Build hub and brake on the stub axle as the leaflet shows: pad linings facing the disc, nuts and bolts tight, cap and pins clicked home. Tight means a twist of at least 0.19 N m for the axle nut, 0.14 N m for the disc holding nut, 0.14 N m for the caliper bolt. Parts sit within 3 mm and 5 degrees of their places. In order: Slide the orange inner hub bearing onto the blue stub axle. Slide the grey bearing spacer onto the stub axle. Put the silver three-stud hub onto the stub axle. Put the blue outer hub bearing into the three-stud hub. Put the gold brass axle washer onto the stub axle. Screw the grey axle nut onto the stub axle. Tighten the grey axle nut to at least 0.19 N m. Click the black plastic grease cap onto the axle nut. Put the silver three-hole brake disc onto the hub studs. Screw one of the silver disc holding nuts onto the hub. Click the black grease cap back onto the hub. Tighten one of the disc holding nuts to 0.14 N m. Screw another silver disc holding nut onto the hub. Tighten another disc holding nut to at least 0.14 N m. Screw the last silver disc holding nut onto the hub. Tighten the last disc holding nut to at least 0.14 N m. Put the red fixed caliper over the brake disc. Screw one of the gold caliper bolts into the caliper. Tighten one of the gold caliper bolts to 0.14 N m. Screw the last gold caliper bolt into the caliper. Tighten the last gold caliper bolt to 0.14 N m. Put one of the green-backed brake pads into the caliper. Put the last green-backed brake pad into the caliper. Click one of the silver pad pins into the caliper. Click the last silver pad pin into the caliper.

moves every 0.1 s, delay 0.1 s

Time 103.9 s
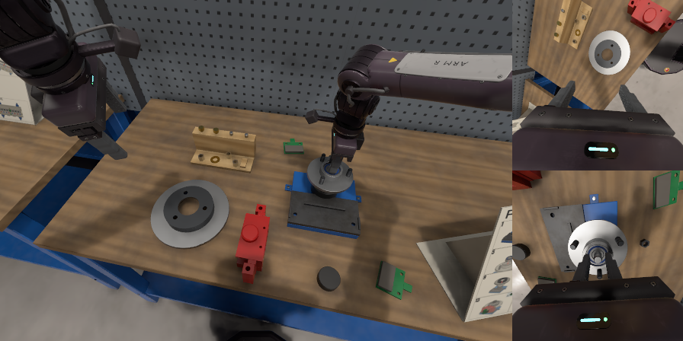C551 R554630359500600500520500598019e589534298 L442571328500596529521529407084e387509258 E500550

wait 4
R500499499
hold
hold
hold
R500501498
R500503498
R500504499
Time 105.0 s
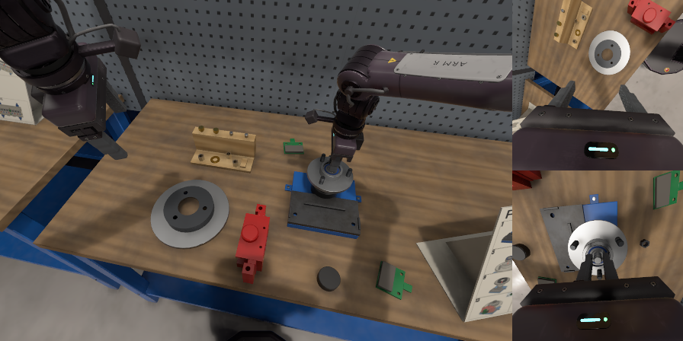C551 R554631359500600500520500598019e589534299 L442571328500596529521529407084e387509258 E500550

R501505499
R501505499
R501504499
R500504498
